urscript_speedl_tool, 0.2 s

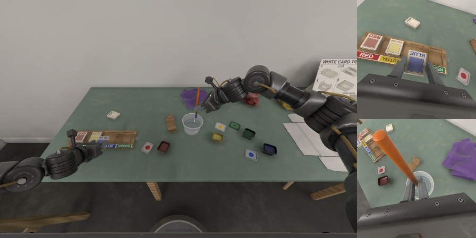R 92 460 490, -58 74 33, 50 0 87, 10. L -378 557 349, 0 63 78, 100 0 -1, 51. Base. Head 0 48. Camera 642, 0 74 67, 100 0 0

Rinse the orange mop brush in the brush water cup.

speedl(in_tool([-0.011, 0.002, 0.095, 0.00, 0.00, 0.00]), a=5) # right
rq_move(255) # right
speedl(in_tool([0.015, 0.005, 0.089, 0.08, -0.03, 0.02]), a=5) # left
rq_move(159) # left
set_base([0.000, 0.000, 0.00])
set_head([0.00, 0.00])
